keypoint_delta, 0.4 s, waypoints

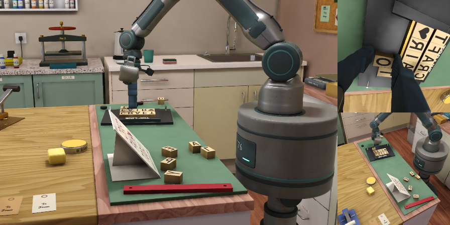R -138 377 1605, 1 98 -19, 5 -19 -98, 43. Base. Camera 429, 0 24 97, 100 0 0

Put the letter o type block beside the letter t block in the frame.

R497497515502499464502481468 B500500500
